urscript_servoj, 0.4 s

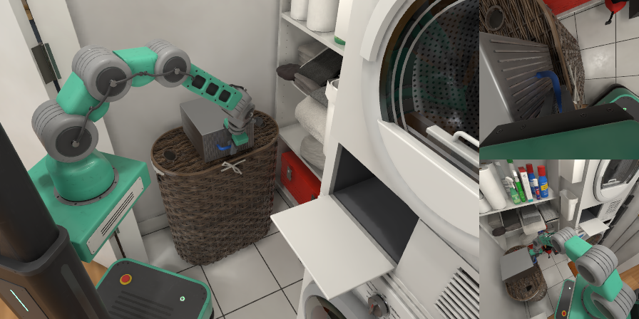R joints 32 49 38 54 -23 33 -155, 595 -191 692, 24 25 -94, -64 -69 -34, 11. Torso joints 531. Camera -444 -620 1618, 70 27 -66, 34 -94 -2
servoj([0.5522, 0.8518, 0.6546, 0.9471, -0.4084, 0.5712, -2.7060])
rq_move(228)
set_torso([0.531])

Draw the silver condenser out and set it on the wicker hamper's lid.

servoj([0.5425, 0.8592, 0.6471, 0.9392, -0.3959, 0.5845, -2.7008])
rq_move(193)
